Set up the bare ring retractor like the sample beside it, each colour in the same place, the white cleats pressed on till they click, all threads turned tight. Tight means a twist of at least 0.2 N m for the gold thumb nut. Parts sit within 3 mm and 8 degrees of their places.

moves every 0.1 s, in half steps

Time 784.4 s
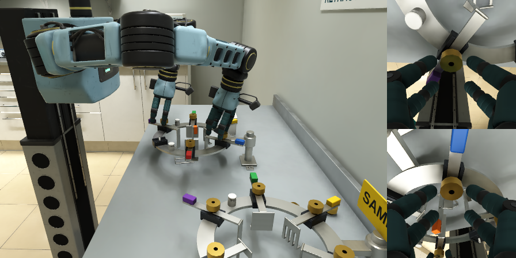C523 R516581433477597507470500405033t518475631i519525631m481525631r481475631e478513373 L470581460476597497512500401034t518525631i519475631m481475631r481525631e489518536

R496498485500376500500 L502498484500354500500e491480539
R498498486500376500500 L508498487500354500500e491476539
R502498486500376500500 L512498488498354500500
R504498486500376500500 L514498490498352500500
R506500489500376500500 L515498494498352500500
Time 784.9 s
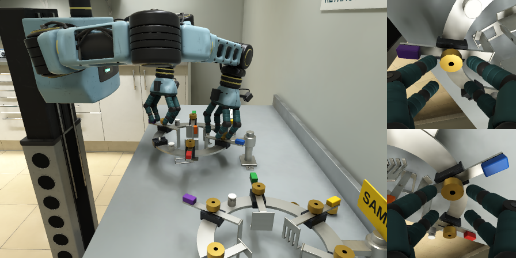C523 R517581430480597486559500419033t518475631i519525631m481525631r481475631e480513379 L472581457493597478594499466034t518525631i519475631m481475631r481525631e487513543

R510500489500376500500 L514500498500352502500
R511500491500376500500t500505500i500495500m500494500r500505500e500492502 L516500500500354502500t500494500i500505500m500505500r500495500
R513500494500376500500i500490500m500490500e498488500 L516502504500354500500t500490500m500509500
R513504496500384500500t500505500m500495500r500505500 L513504508498360500500t500495500i500505500m500504500r500495500
R508504499500418500500t500505500i500499500m500495500r500505500 L507504507498402500500t500495500i500505500m500504500r500495500
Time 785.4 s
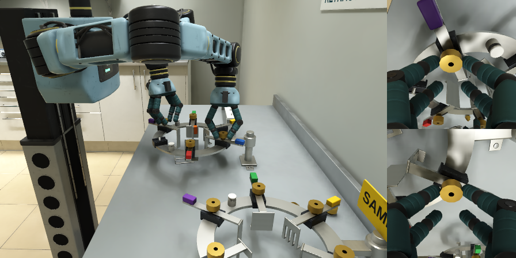C523 R520581428499597476600500498023t518480631i519519631m481518631r481480631e480511379 L477581458516597482574500567024t518519632i519479631m481481631r481520631e488509539

Rt500503500i500503500m500497500r500505500 L501502504498448500500t500500499i500501500m500504500r500495500
Rt500506498i500490497m500491497r500509497 Lt500498499i500502499m500501500r500499500
Rt500520491i500469485m500472486r500527486 Lt500484494i500522491m500520492r500480492
Rt500531482i500454469m500460470r500540471 Lt500471485i500539476m500536477r500464477
R496498499500506500500t500532481i500454467m500465472r500535473 L496498499500508500500t500464477i500548463m500543464r500457464
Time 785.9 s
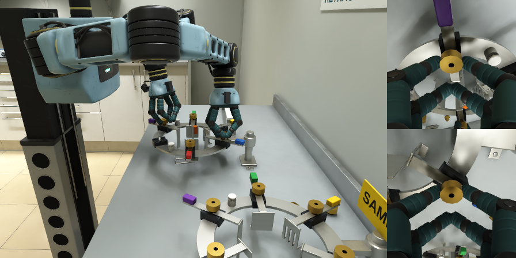C523 R521582428502597476600500508018t518483630i519517631m481504626r481494626e480511378 L477582458519597484564500576019t518517630i519482630m481495626r481505626e488509538

R492498501500542498500t500529483i500457470m500472478r500528479 L492498497500550500500t500467480i500545467m500531474r500469474
R488498502500582498500t501528484i500458471m500473480r500527480 L487498492500598500500t500469483i500543470m500528478r500471478e494504525
R485498504500610500500t501527485i500459472m500474481r500526481 L481498493500632500500t501468481i500545466m500530475r500470475e493504533
R483498506500620500500 L478498495500644500500
R484498510500624500500t500527485 L478498499500646500500
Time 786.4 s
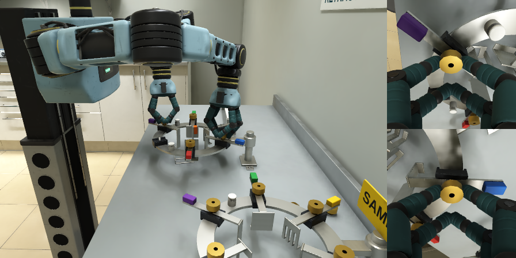C523 R518582429487597480584500445018t519484630i519518631m481504626r481494626e481512379 L474582457502597476600500508018t519517630i519482630m481496626r481505626e487510542

R486498512500624500500 L479498505500648500500
R488498514500624500500e497502494 L481498509500648500500
R490498515500624500500 L482498514498648500500
R494498517500624500500i500458471m500474480r500527481 L486498516498648500500
R496498518500624500500 L489498519500648500500
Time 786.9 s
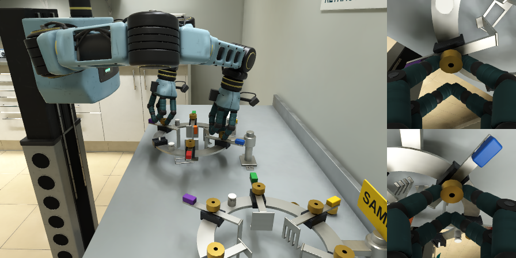C523 R516582432476597499505500400018t519484630i519518631m481504626r481494626e480513377 L470582459479597488550500414018t519516630i519482630m481496626r481505626e488516541

R498498516500624500500 L493498519500648498500
R500498516500624500500 L497498520500648498500
R504498517500624500500 L501498520500648500500
R506498515502624500500e482488471 L505498519500648500500e502496454
R508498513502624500500 L510498518500648500500t499469482
